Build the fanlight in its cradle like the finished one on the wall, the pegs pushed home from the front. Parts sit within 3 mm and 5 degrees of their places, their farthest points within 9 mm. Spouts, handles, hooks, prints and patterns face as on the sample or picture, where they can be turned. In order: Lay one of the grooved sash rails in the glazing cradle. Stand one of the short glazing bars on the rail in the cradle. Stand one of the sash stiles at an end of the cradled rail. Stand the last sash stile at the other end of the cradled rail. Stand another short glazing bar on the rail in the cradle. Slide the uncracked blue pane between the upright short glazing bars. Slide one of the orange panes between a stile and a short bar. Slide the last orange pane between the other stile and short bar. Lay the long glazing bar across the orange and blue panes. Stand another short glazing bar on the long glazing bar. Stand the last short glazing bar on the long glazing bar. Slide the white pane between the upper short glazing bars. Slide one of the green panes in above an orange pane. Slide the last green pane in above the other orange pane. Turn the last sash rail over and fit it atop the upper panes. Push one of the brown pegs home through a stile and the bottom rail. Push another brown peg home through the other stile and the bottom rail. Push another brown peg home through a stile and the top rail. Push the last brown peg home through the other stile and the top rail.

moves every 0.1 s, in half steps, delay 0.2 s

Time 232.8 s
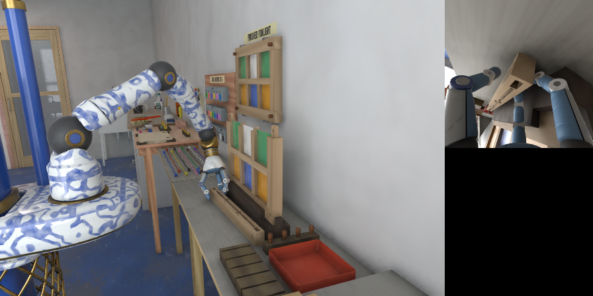C513 R492615524515588456595500532041t500457647i518511647m481510646e450501504

Rm502498499
Rm502502500
Rt500503500i497498500m503502501
Rt500505500i495497500m505500501
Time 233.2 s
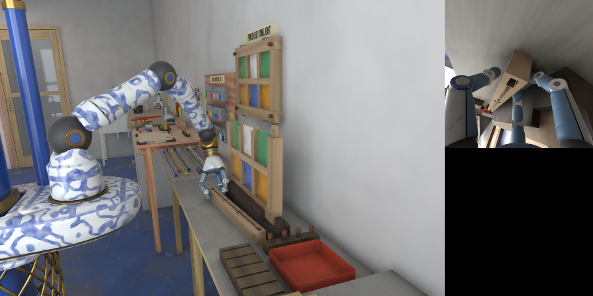C513 R492615524515588456595500532039t500457647i518511647m483506646e450501504

R502498501t500505500
R504498501t500505500i495496500m505497500
R504500501t500501500i495496500m506497500
Ri495497500
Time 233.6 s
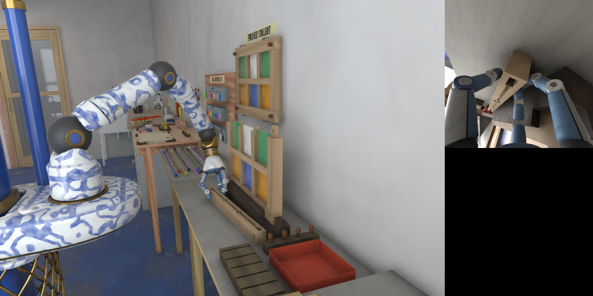C513 R492615524515588456595500532030t500461647i513508647m487507647e450502504

Ri494497499m506497499
Ri494497499m506496499
Ri495497499
Rt500513497i487492491m514491490
